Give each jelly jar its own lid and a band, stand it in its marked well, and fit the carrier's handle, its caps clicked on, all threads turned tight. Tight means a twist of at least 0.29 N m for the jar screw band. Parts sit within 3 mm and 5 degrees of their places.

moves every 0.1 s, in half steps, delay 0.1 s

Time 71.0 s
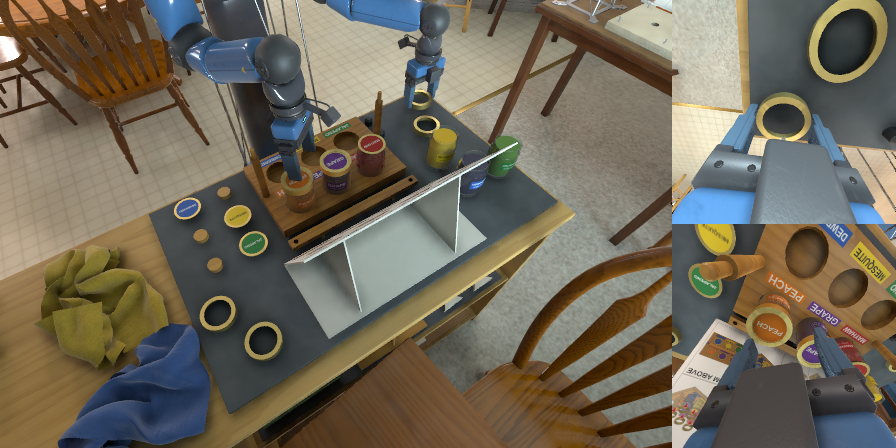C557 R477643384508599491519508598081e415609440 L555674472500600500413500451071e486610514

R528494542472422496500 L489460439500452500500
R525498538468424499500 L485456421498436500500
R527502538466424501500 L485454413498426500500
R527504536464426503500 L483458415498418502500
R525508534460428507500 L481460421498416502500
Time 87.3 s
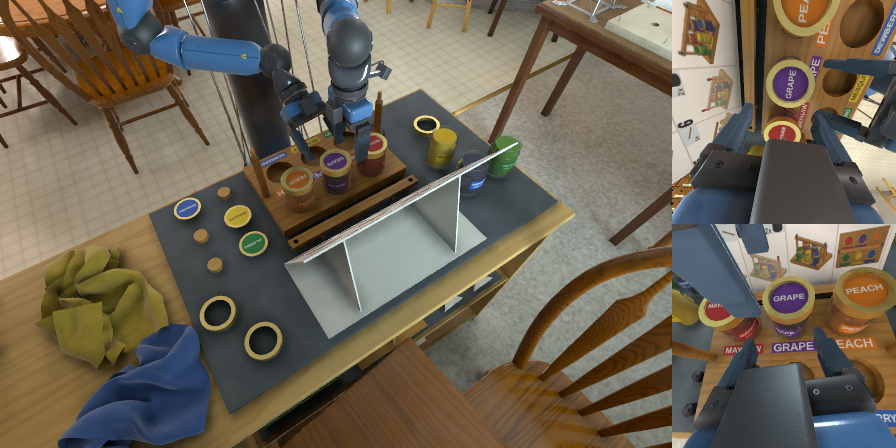C557 R487657403548562438421500439081e382608457 L501642394500600500444500583084e496602472

R516526475 L469524489500422500500
R512520481 L473532490500436502500
R507512491 L484534495500460502500
L494532499500486500460
R502498500 L498520500500498500460
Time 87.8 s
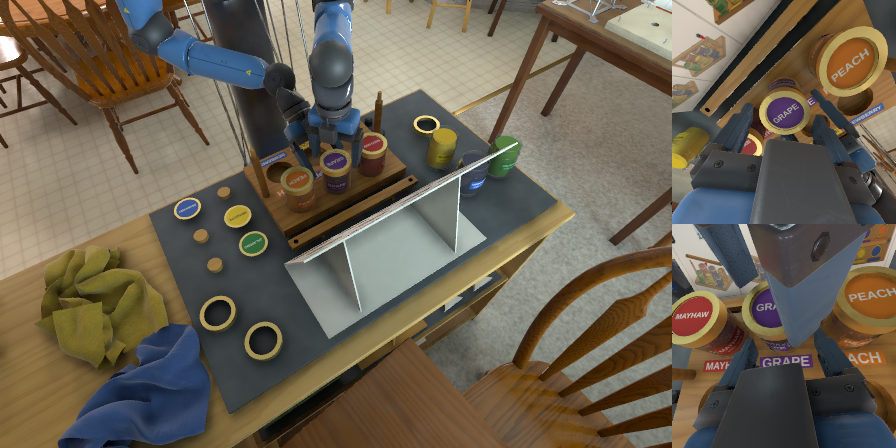C557 R490663396548562438420500439081e388609457 L494649391500600500406500534084e494602470

L500506502498500500460
hold
L500500500500500500460
L500500500502500500490
L500500500500502500490
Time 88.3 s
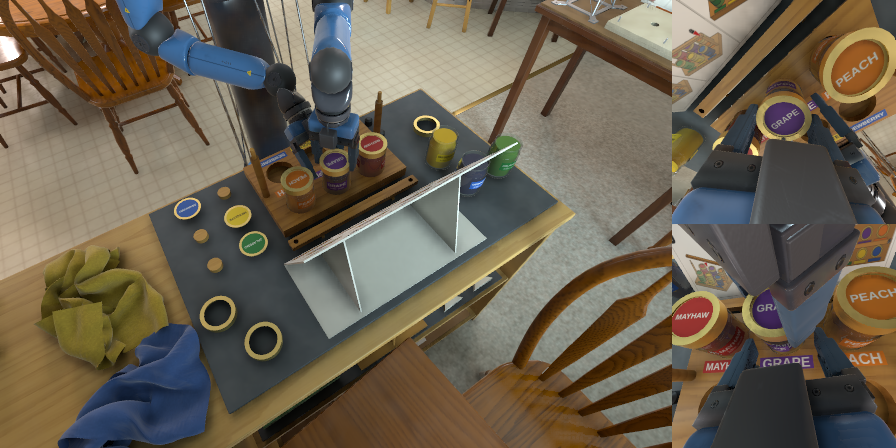C557 R490663396548562437420500439081e388609457 L494653391500600500405500531071e493602471

L500500500500502500490
L500500500500500500500
hold
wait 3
L500502500500508500500
L500506500500518500500
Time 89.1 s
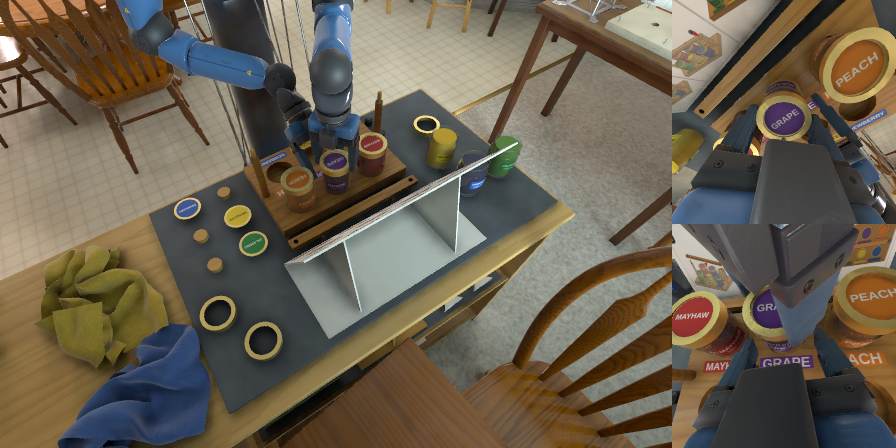C557 R490663396548562437420500439081e388609457 L494653391500600500405500532071e494602471

L500506500500536500500
L500506500500558500500
L500506500500576500500
L500506500500588500500
L498506502500596500500
